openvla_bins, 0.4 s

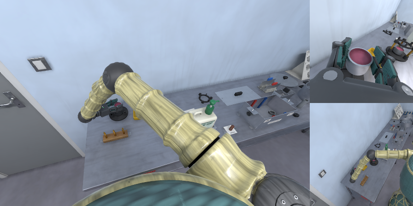R -274 11 972, 70 -31 65, 68 57 -47, 59. Base. Head -20 46. Camera 843, 0 -70 -71

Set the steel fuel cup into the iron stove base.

107 138 161 122 129 111 116 128 128 128 128 128
